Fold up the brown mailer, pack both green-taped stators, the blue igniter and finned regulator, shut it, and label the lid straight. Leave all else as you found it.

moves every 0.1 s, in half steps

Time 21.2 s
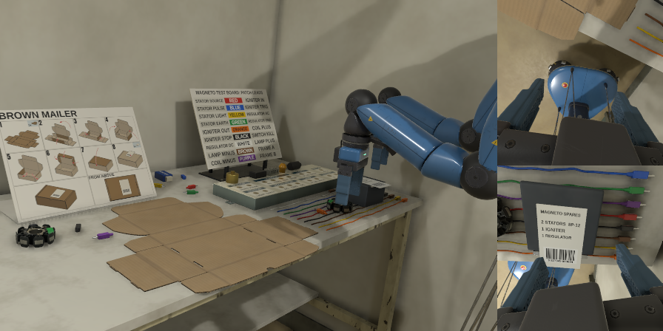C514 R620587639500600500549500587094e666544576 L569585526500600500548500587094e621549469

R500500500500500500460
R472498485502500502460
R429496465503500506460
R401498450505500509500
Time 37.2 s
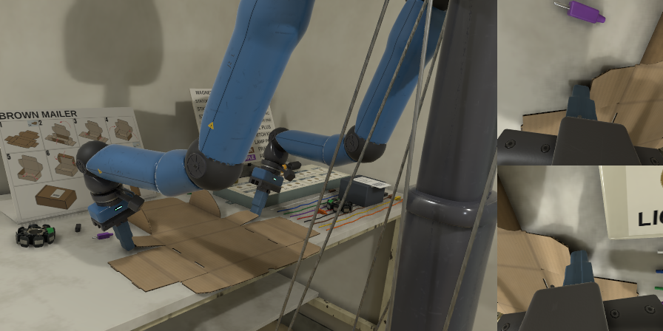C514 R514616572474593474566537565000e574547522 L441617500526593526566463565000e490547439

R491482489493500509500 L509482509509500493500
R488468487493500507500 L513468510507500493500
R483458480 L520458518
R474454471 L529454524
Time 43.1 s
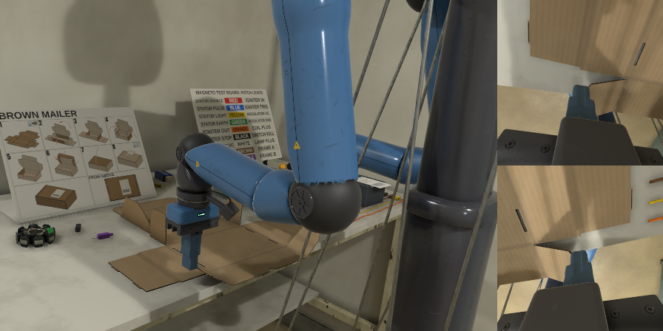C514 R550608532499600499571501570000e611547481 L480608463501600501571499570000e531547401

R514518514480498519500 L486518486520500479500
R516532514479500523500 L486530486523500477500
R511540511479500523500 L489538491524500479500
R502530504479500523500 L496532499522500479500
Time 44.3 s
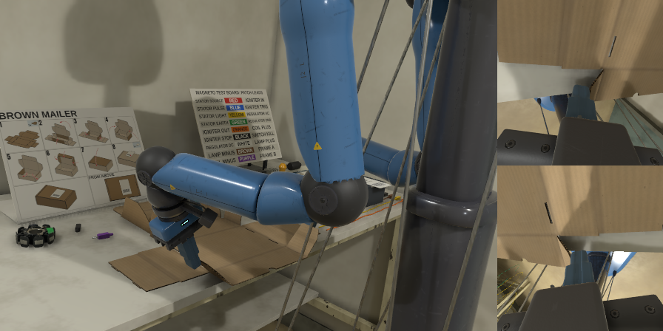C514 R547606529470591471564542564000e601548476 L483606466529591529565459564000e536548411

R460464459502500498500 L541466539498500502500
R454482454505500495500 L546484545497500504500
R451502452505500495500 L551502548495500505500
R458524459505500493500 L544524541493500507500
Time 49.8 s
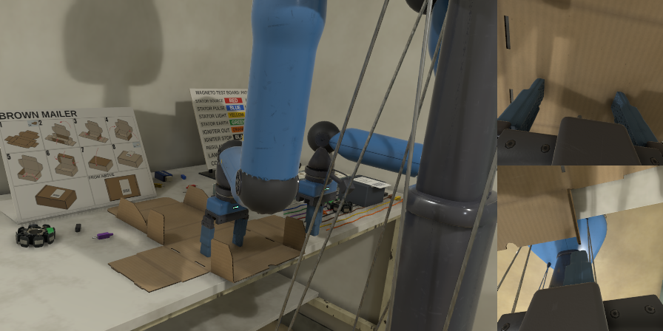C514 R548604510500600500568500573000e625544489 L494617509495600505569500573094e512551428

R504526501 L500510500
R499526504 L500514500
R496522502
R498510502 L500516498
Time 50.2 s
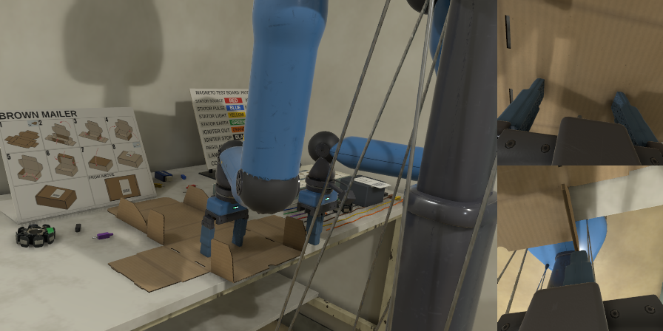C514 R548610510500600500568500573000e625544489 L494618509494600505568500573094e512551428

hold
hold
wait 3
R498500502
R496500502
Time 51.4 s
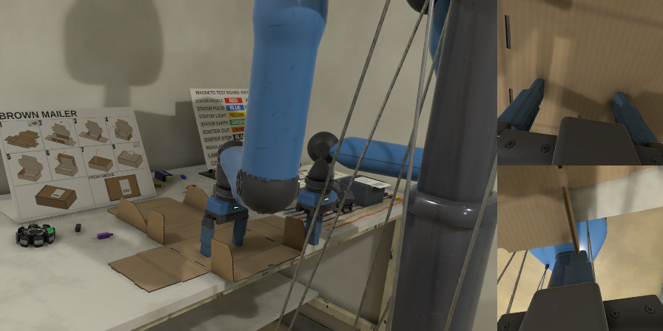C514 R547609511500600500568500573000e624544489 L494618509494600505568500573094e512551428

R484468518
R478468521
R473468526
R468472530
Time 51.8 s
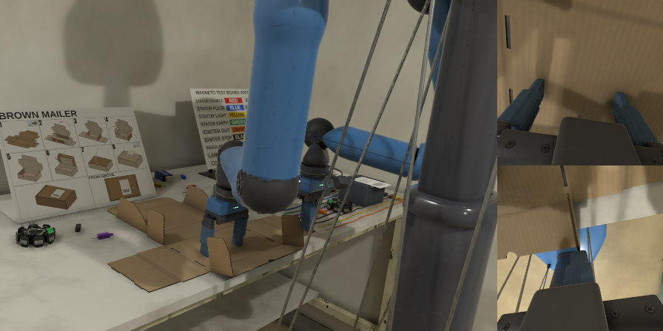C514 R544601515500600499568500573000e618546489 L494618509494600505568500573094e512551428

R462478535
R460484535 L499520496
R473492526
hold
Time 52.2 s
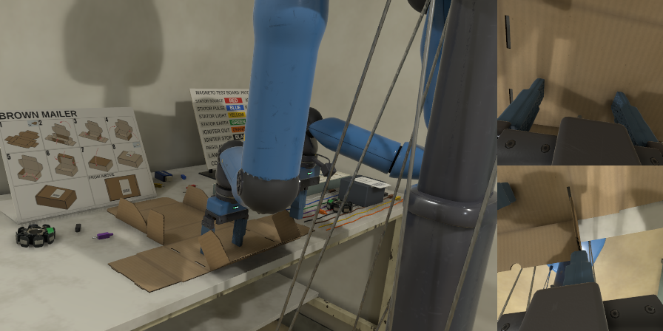C514 R538597520500600499568500573000e610549490 L494618509494600505568500573094e512551428

hold
hold
R480502521 L499522496
R465502539 L499524496
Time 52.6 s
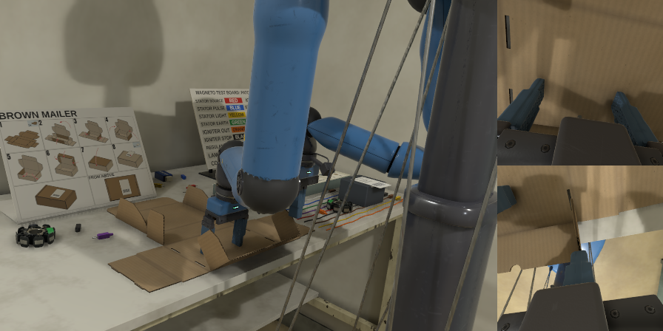C514 R537597521500600500568500573000e608549491 L494618509494600505568500573094e512551428

R459508544
R461514539
R464520535 L499526494
R468524530
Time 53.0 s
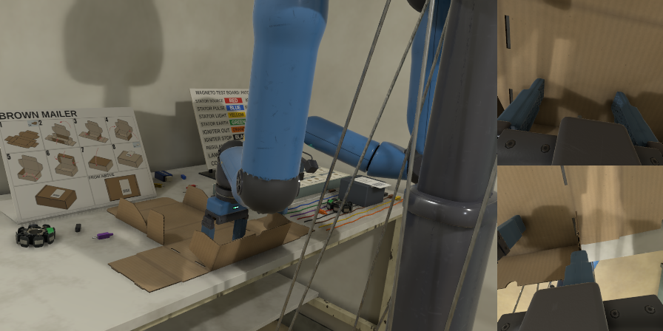C514 R528598530500600500568500573000e599551494 L494618509494600505568500573094e512551428

R475522523
R486516514
R505498495
R527482474
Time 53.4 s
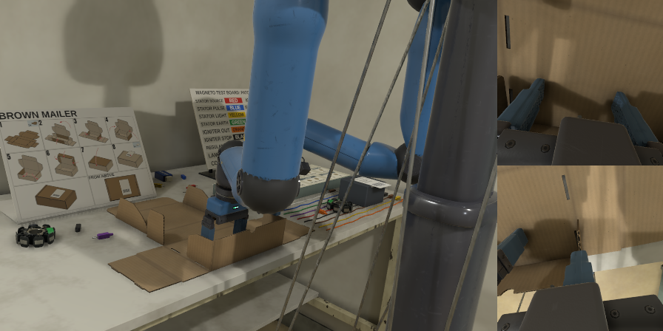C514 R526600532500600500568500573000e596551496 L494618509494600505568500573094e512551428

R540478463
R545482458
R547486456
R545488458
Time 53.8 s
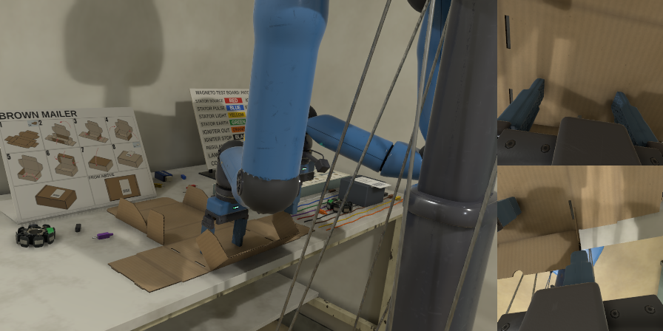C514 R536595522500600500568500573000e608549491 L494618509494600505568500573094e512551428

R529494474
hold
hold
hold
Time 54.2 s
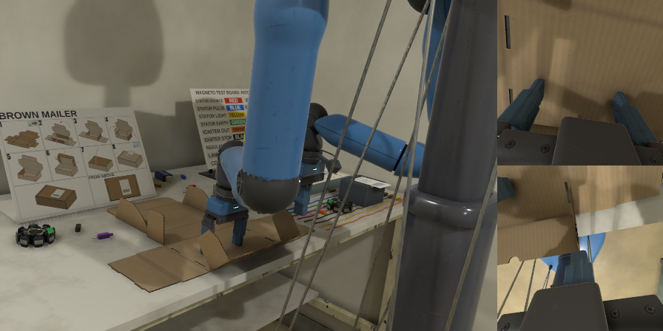C514 R540594519500600500568500573000e613548489 L494618509494600505568500573094e512551428

hold
R506498546
R505498586
R474506594
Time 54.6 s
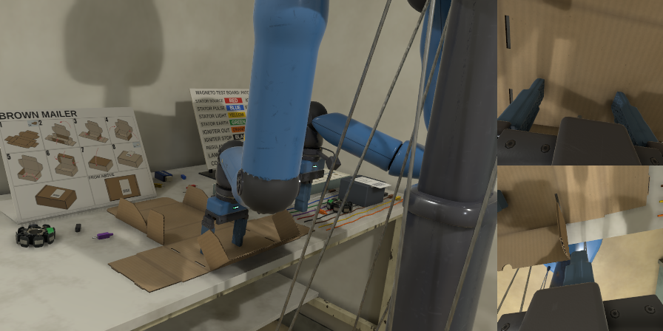C514 R541594528500600499568501573000e608549488 L494618509494600505568500573094e512551428

R440514584
R423516578
R419518577
R419520575
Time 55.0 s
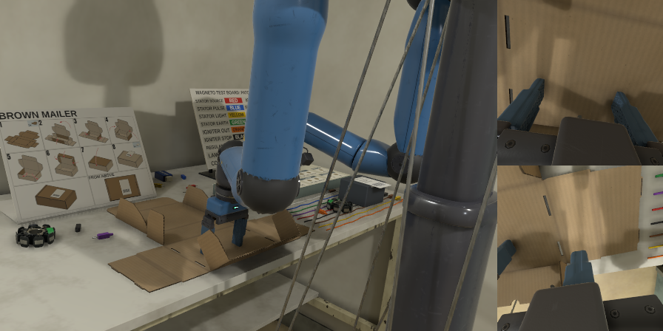C514 R526598545500600499568500573000e589552499 L494618509494600505568500573094e512551428

R419520573
R420522571
R420526569
R418528569
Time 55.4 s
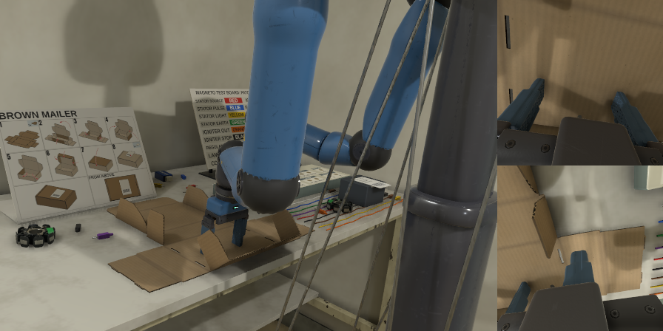C514 R509603561500600499568500573000e571549513 L494618509494600505568500573094e512551428

R418528569
R423528556
R428530537
R444528507
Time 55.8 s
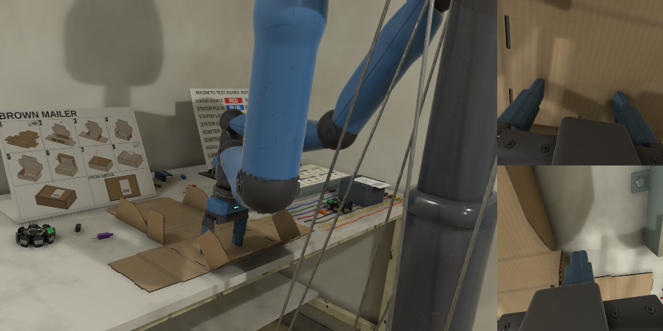C514 R492609572501600499568500573000e555540525 L494618509494600505568500573094e512551428

R463522483
R483506476
R498486482502498502500
R506474485507494509500
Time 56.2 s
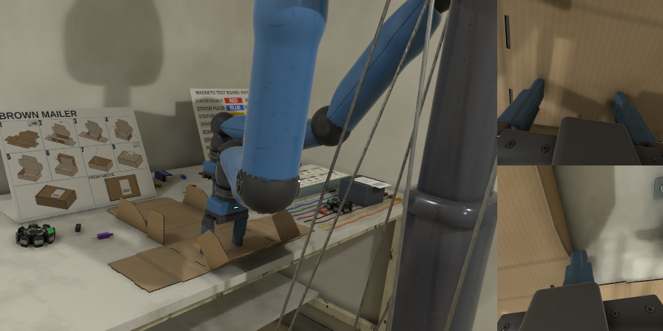C514 R488610568500600501568500574000e553540524 L494618509494600505568500573094e512551428

R512468484514490518500
R523468477519486522500
R528468470519484526500
R536474463519482526500
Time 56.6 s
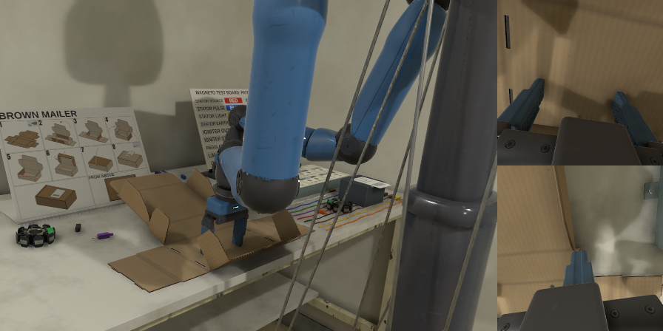C514 R491601564481597514560501580000e569548513 L494618509495600505568500573094e512551428

R539480459519482526500
R541490456518482528500
R541498458515482526500
R541506460513484525500
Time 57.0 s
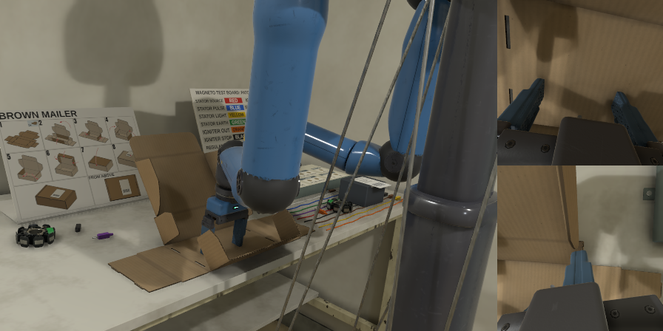C514 R499596556457587524549500587000e590552498 L494618509494600505568500573094e512551428

R536512463511484525500
R532518470511486521500
R527520474508490517500
R522522479504494512500
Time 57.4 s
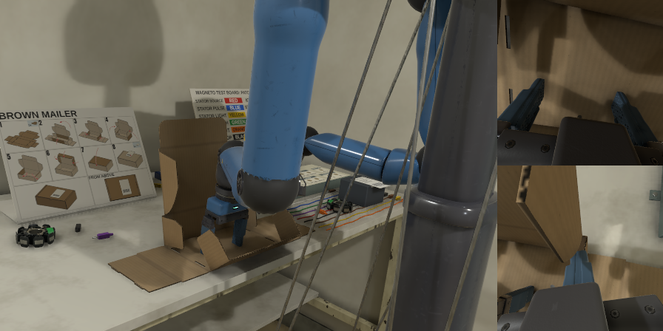C514 R506597549440576526540500592000e606549487 L494618509494600505568500573094e512551428

R518522486
R511518491500498500500
R503514496
R500514500
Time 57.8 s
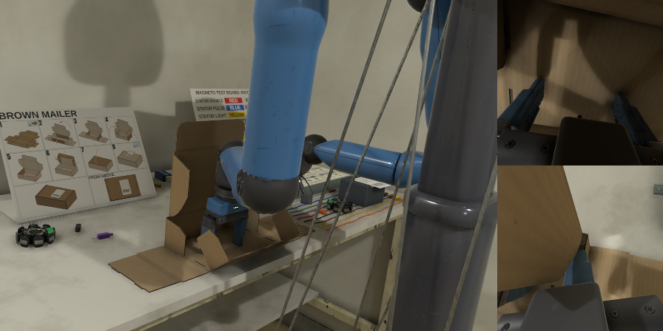C514 R509599546438574526539500592000e610548484 L494618509494600505568500573094e512551428

R498516502
R498520502
R497522504
hold
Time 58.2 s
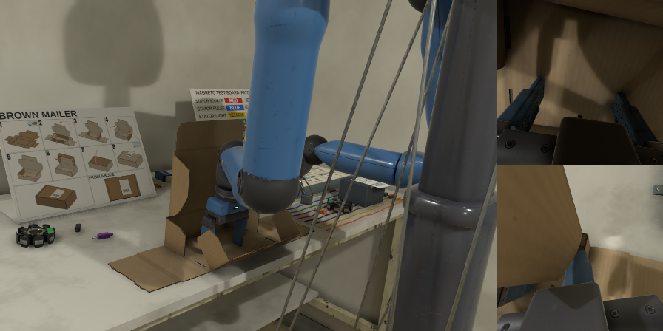C514 R509599546437573526539500592000e609548484 L494618509494600506568500573094e512551428

hold
R498526502 L503476496503516506477
L510428497506532513500
R498528502 L509392507508540519500
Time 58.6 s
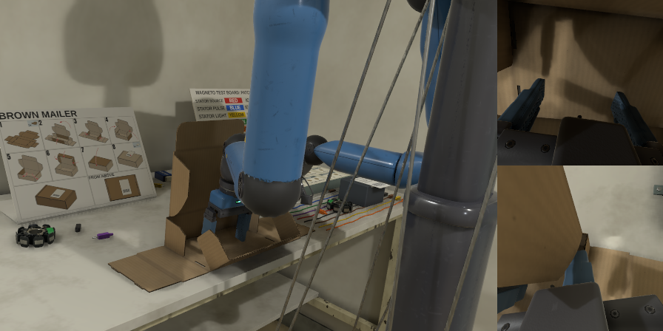C514 R509599546437573526539500592000e610548484 L496610508490599509577502564085e513552424

L507388507507544521500
L501394510503548526500
L496402515500552528500
L492412519496554529500
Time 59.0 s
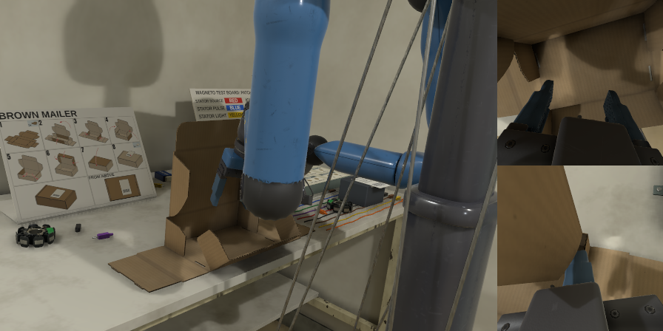C514 R509599546437573526539500592000e610548484 L497586509476595518593517533071e513552422

L490420519494552531500
L488424520494552533500
L488428520494552531500
L489430522494550531500
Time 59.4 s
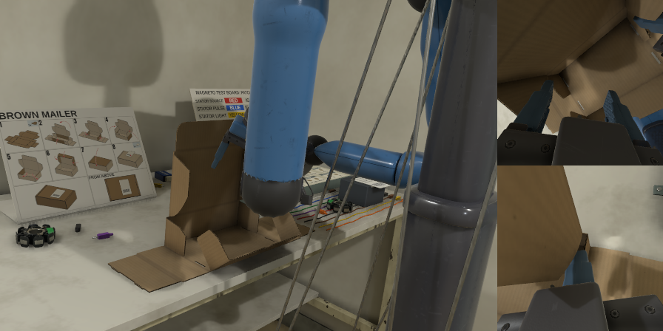C514 R509599546437573526539500592000e610548484 L495569513463589527591540494071e513552426

L489432522494550531500
L489430524494552531500
L484428530494550529500
L468430546491540523500
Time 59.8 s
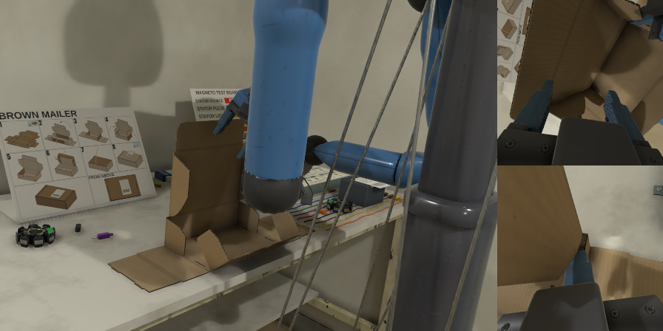C514 R509599546437573526539500592000e610548484 L493553518456581539570558459071e514551430

L451444561490530517500
L449484561493518509500
L454528550494508501500
L459554540494502497500
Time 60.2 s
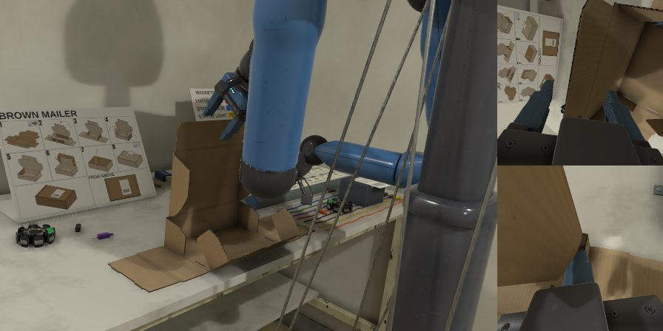C514 R509599546437573526539500592000e610548484 L483548529456580541558560446071e512550442

L466560531495500495500
L480540519
hold
hold
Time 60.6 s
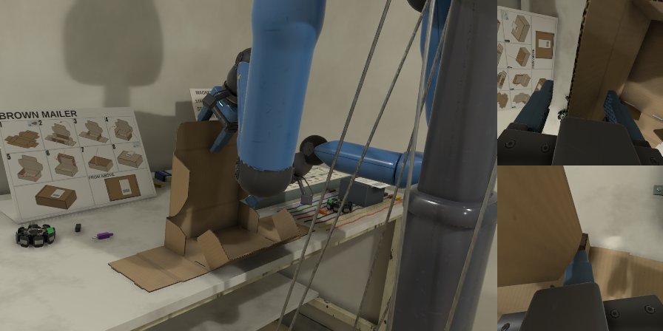C514 R509599546437573526539500592000e610548484 L479556533458582540560558444071e511549442

hold
hold
hold
L495504507
L493506509
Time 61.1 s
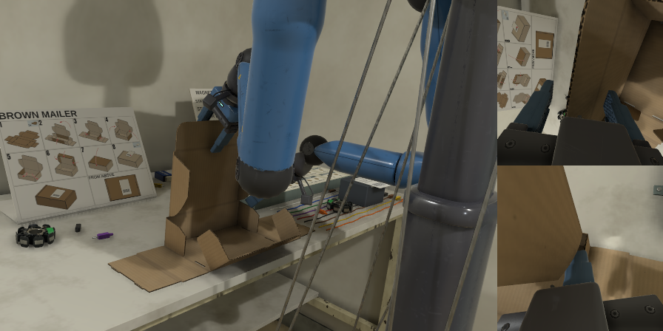C514 R509599546437573526539500592000e610548484 L479556533458581540560558444071e511549442

hold
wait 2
L497502504500500500460
L497502504500500500460
L497504504498500500460
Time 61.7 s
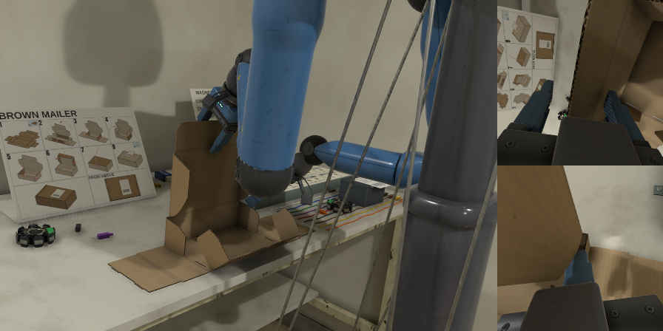C514 R509599546437573526539500592000e610548484 L478556533458581540560558445068e511549442

L497504504498500500460
L497502504500500500460
L497502504500500500490
L497504504500500500490
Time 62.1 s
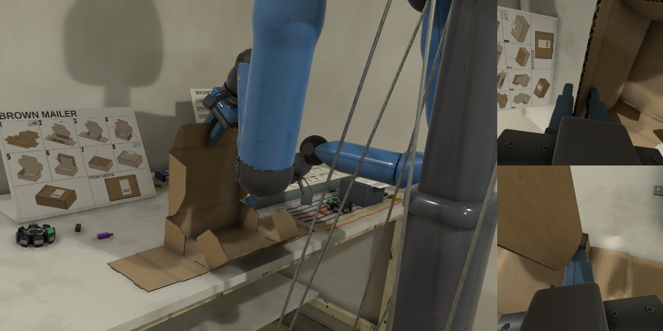C514 R509599546437573526539500592000e610548484 L479557533458582539559558444016e511549442

L495500507500500500492
L495502507502500500491
L495504505502500500490
L497502504500498500490
